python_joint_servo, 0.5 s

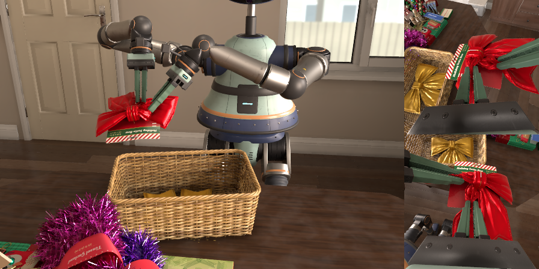R joints 13 104 16 131 -78 78 36, 375 -320 229, 49 7 -87, 14 -99 0, 6. L joints 87 -17 -64 73 -119 73 23, 435 -272 227, 33 -62 -71, -89 -46 0, 7. Torso joints 213. Camera 1532 13 618, -91 -12 -39, -12 99 -1
right.servo_j([0.226, 1.813, 0.279, 2.281, -1.358, 1.358, 0.634])
right.gripper.move(0.006)
left.servo_j([1.518, -0.292, -1.118, 1.279, -2.077, 1.279, 0.405])
left.gripper.move(0.007)
torso.move(0.213)

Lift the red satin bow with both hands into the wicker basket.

right.gripper.move(0.007)
left.servo_j([1.518, -0.292, -1.117, 1.280, -2.078, 1.279, 0.406])
left.gripper.move(0.005)
